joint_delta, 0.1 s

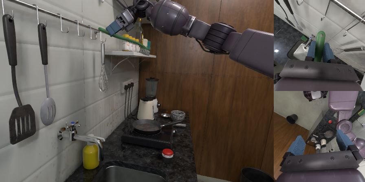R joints 150 40 -80 69 150 -115 77, 315 38 876, 0 0 -100, 0 100 0, 94. L joints 111 12 95 52 -119 -67 -153, 711 525 682, 23 73 -64, 95 -31 -1, 24. Torso joints 366. Camera 18 784 568, 85 -49 -20, -49 -87 4

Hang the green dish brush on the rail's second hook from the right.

R500501500501500500500500 L500533497438506494510476
